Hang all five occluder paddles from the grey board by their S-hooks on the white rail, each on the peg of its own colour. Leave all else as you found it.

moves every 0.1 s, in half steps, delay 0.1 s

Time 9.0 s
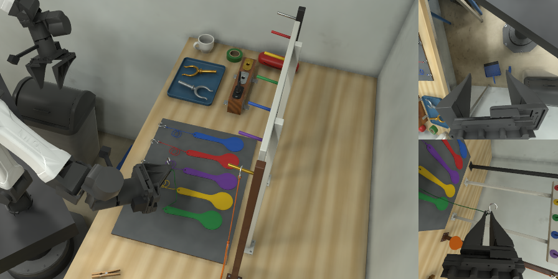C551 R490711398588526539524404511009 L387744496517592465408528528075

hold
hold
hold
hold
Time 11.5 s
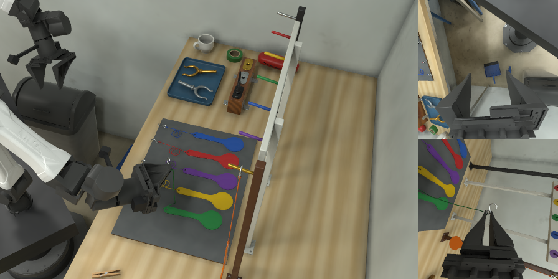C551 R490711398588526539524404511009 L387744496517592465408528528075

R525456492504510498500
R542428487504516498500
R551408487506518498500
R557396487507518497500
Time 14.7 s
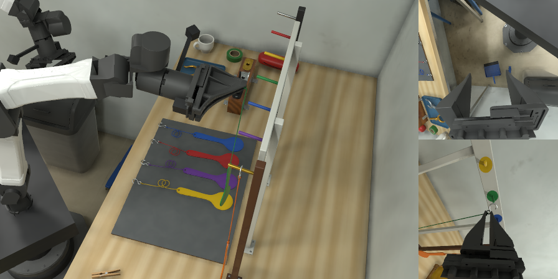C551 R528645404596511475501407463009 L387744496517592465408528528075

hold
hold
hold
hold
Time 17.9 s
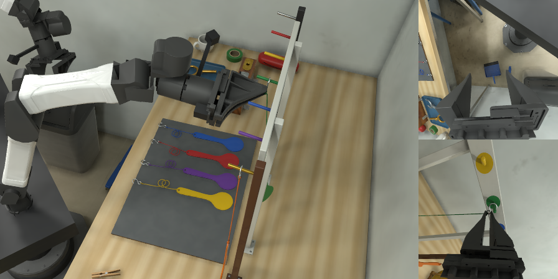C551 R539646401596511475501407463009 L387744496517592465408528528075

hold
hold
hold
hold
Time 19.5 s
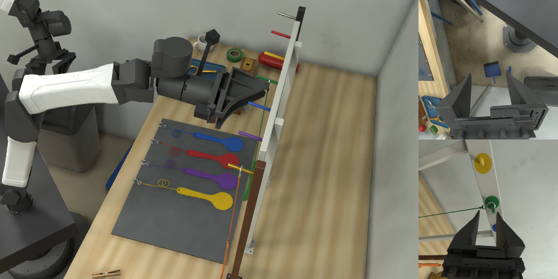C551 R539645401596510475500407463036 L387744496517592465408528528075

R474506505499500503500
R453508507494496507500
R435504517488488512500
R423512524484482518500
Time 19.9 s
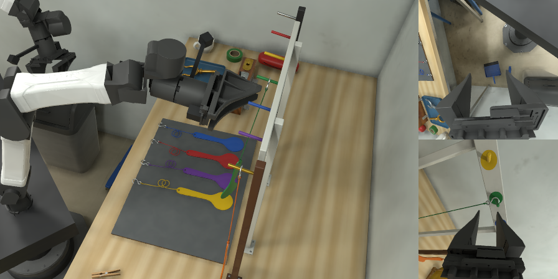C551 R534647402596513476504407465036 L387744496517592465408528528075

R420526527480478524500
R421544529477474527500
R427556529477472527500
R431564523478472529500
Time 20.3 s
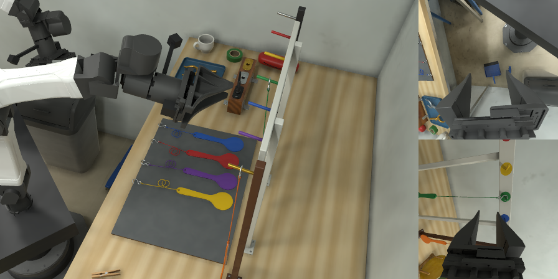C551 R520652406596524487521405479036 L387744496517592465408528528075

R433568517477472527500
R436568514477472527500
R439568515478472525500
R442566516478472525500
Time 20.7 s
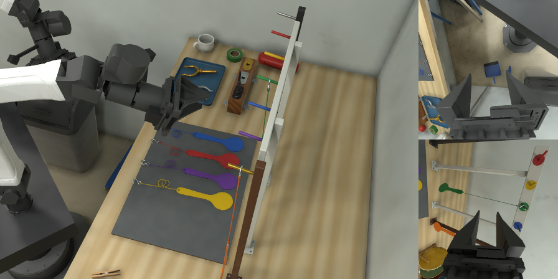C551 R508665410592540500540408498036 L387744496517592465408528528075

R443570515478472525500
R445572514478470525500
R445576513478470525500
R446576512478470525500
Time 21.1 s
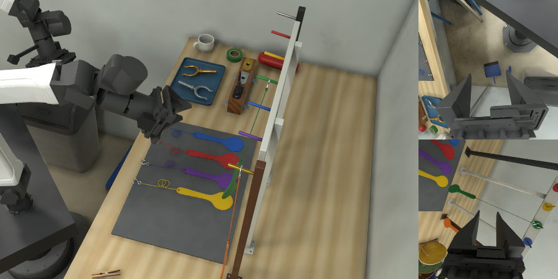C551 R498678413583555509552417519036 L387744496517592465408528528075

R448578511478470525500
R452578510479470522500
R452578510479468522500
R453580511479468522500
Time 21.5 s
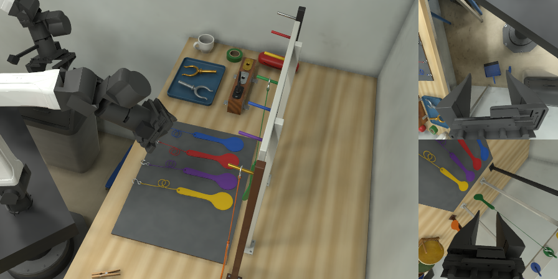C551 R489693415571568515558430541036 L387744496517592465408528528075

R455580512480468524500
R456584514480468524500
R459586515480466524500
R457588516480466524500
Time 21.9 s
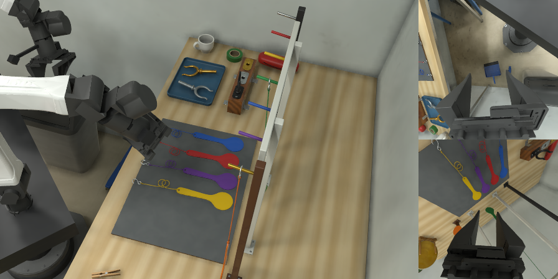C551 R481707417558580518556445561036 L387744496517592465408528528075

R458586513480466524500
R459588511480466524500
R462588512480466524500
R465590510479468522500
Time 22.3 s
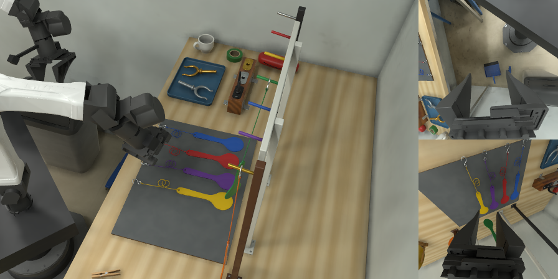C551 R474722419542589518548462579036 L387744496517592465408528528075

R467588510479468522500
R469590509479466522500
R471592508480466524500
R472594505480466524500
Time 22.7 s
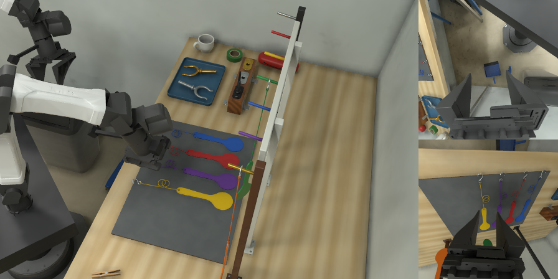C551 R469738421526596513534478592036 L387744496517592465408528528075

R477592503482466523500
R482584503481466521500
R486576504481466521500
R493560503484470518500
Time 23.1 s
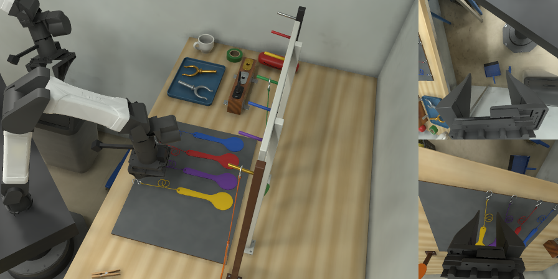C551 R465755422509599505515494599036 L387744496517592465408528528075

R499544503488478514500
R501526502494488507500
R501512502
hold
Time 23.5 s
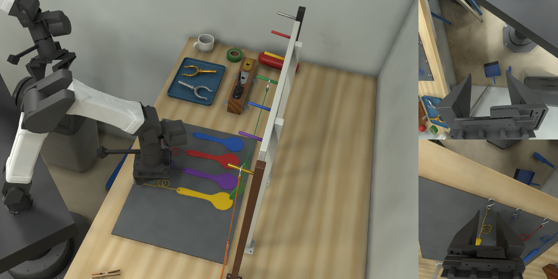C551 R464762422501600499503501600036 L387744496517592465408528528075

hold
R500502500498498501500
hold
hold
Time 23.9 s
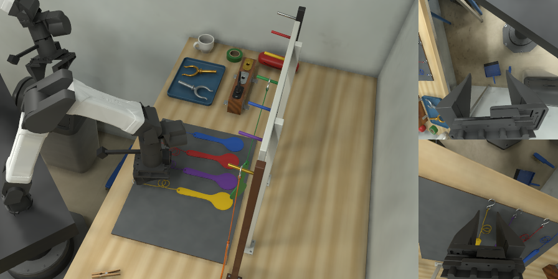C551 R464762422501600499503501600036 L387744496517592465408528528075

hold
hold
hold
hold
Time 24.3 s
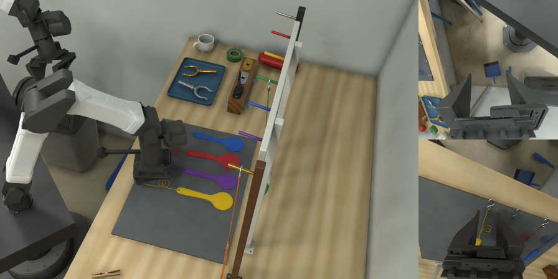C551 R464762422501600499503501600036 L387744496517592465408528528075

hold
hold
hold
hold
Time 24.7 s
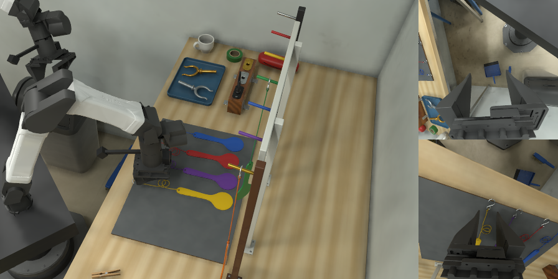C551 R464762422501600499503501600036 L387744496517592465408528528075

R498516501
R496530502
R494534500496500502500
R496528500496500502500
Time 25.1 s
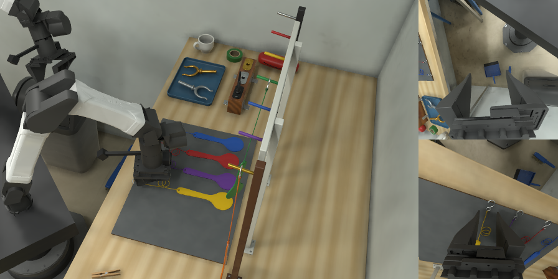C551 R464765423501600499503501600036 L387744496517592465408528528075

R497522499
R497516499
hold
hold
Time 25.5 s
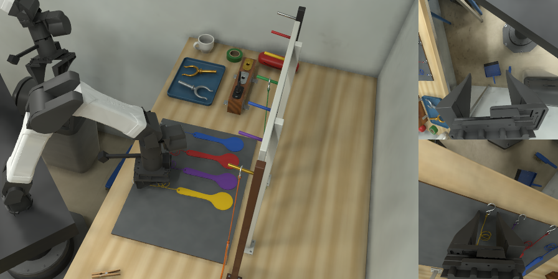C551 R464768423501600498503502600036 L387744496517592465408528528075

hold
hold
R497510499498500501464
hold
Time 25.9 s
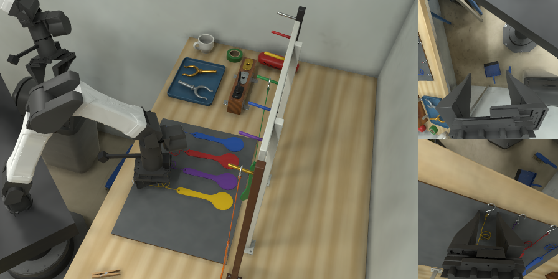C551 R464768423501600498503502600036 L387744496517592465408528528075

hold
hold
hold
hold
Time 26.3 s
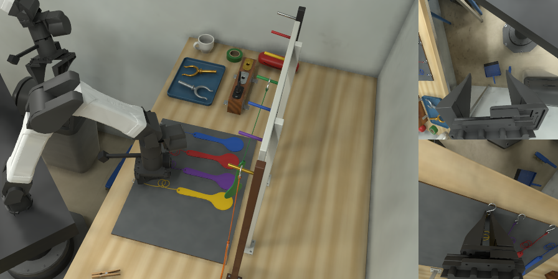C551 R464768423502600499503501600009 L387744496517592465408528528075

hold
hold
hold
R509482492505500496500
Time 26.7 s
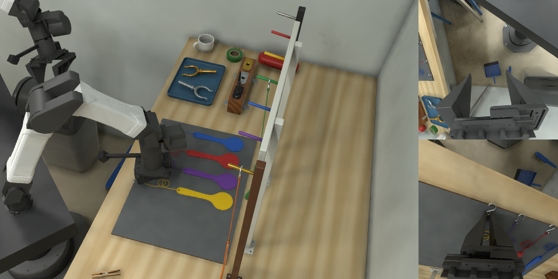C551 R464768423502600499503501600009 L387744496517592465408528528075

R525452487512502488500
R546418485521506478500
R562394482529510470500
R571382483532510467500
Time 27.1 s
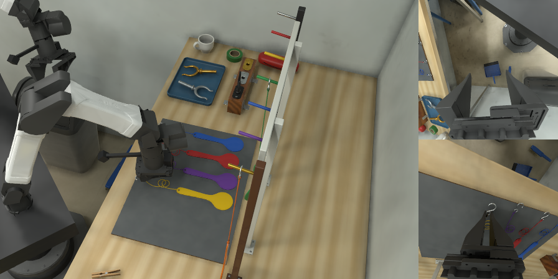C551 R469759421509599507505492600009 L387744496517592465408528528075

R569380484532512467500
R569382484531512470500
R568382482531514470500
R573382482531516470500
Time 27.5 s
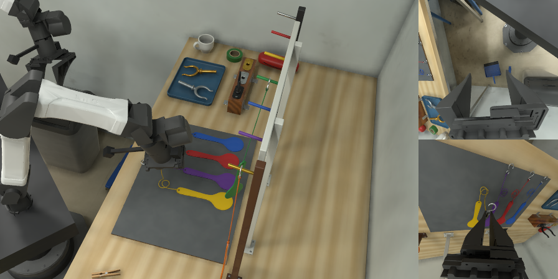C551 R482738418530592525509471595009 L387744496517592465408528528075

R571382483529518470500
R570380481529518470500
R565378479529520470500
R565378479530522472500
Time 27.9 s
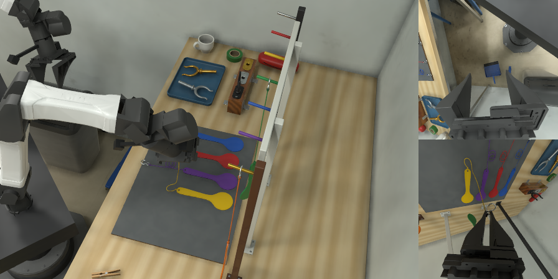C551 R495717415550579537512452587009 L387744496517592465408528528075

R564380482530524474500
R562382482530524474500
R557386480529524477500
R555390481530526479500
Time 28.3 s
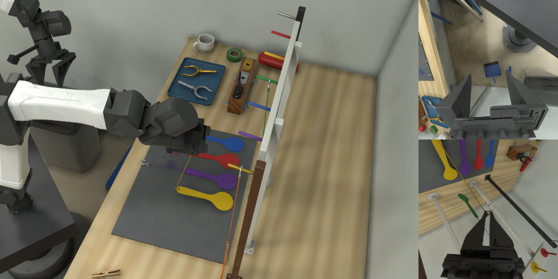C551 R507695411567561541515434574009 L387744496517592465408528528075

R556390483530528479500
R554390484531528480500
R550386485532528482500
R546384485532528482500
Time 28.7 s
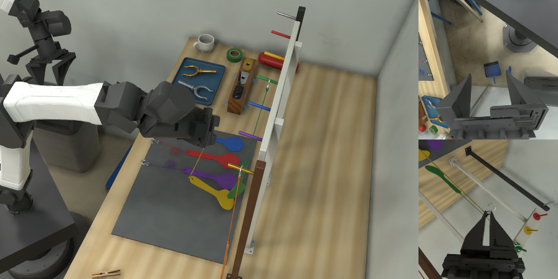C551 R516675408581545538517420557009 L387744496517592465408528528075

R538386488530530483500
R534394494531530485500
R532406499531530485500
R531426513531530485500
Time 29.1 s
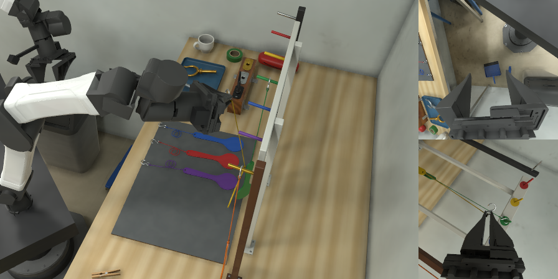C551 R523655406591529529518409536009 L387744496517592465408528528075

R530446524531528487500
R526460530533528486500
R520468531532528484500
R513472531532530484500
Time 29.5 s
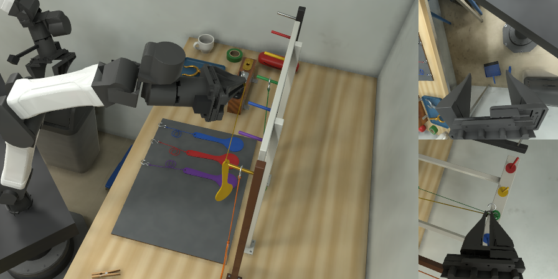C551 R529647410597518516516402514009 L387744496517592465408528528075

R511472530532528484500
R511476530532528484500
R512482529532528484500
R513488531532530484500
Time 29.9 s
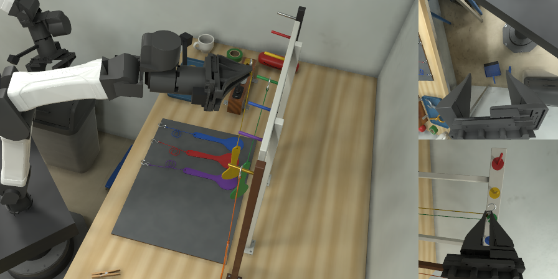C551 R532645416600508500508401492009 L387744496517592465408528528075

R512490529533530486500
R513488525533530486500
R514492518531528487500
R511498511524522490500
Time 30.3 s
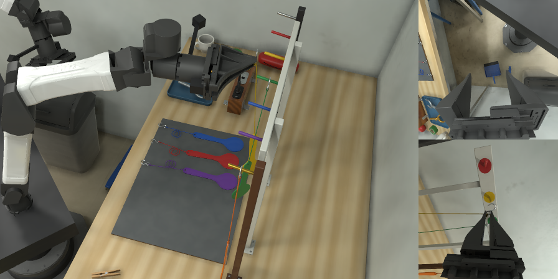C551 R535643421598502482496404471009 L387744496517592465408528528075

R509500505517514493500
hold
hold
hold
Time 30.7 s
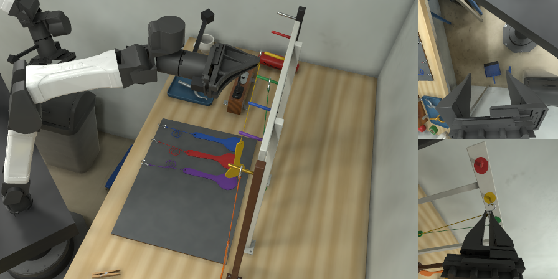C551 R536644422596501474491408463009 L387744496517592465408528528075

hold
hold
hold
hold
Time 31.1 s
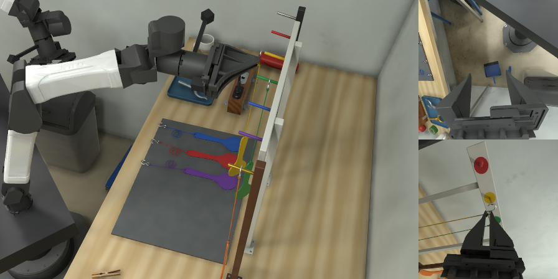C551 R536644422596501474491407463009 L387744496517592465408528528075

hold
hold
hold
hold
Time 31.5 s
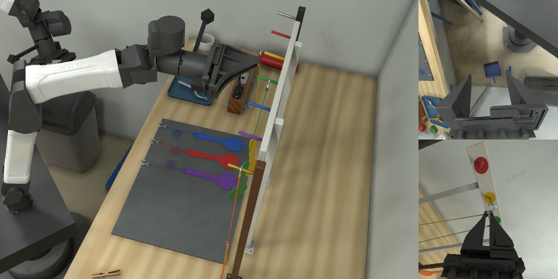C551 R536644422596501474491407463009 L387744496517592465408528528075

hold
hold
hold
hold
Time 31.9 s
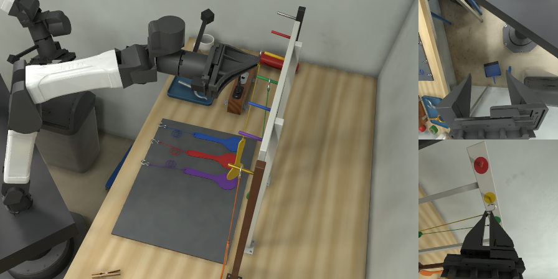C551 R536644422596501474491407463009 L387744496517592465408528528075

hold
hold
hold
R502490504502502495500
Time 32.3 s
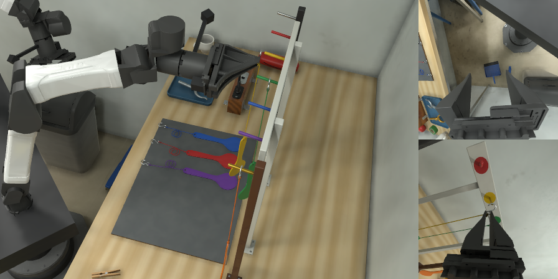C551 R536644422596501474491407463009 L387744496517592465408528528075

R504488505
R506492504
R505496502
R503498503502500499500
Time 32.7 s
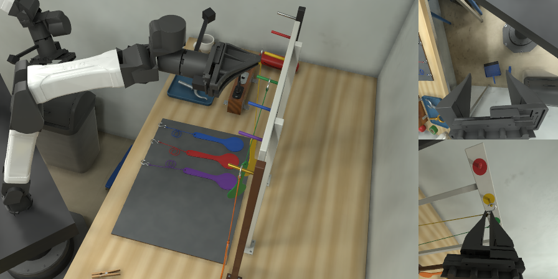C551 R537644422596500473490408463009 L387744496517592465408528528075

hold
hold
hold
hold
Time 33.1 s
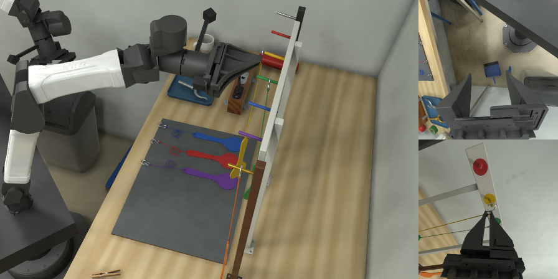C551 R537644422596500473490408463009 L387744496517592465408528528075

hold
R506496498
R512494493
R517496495
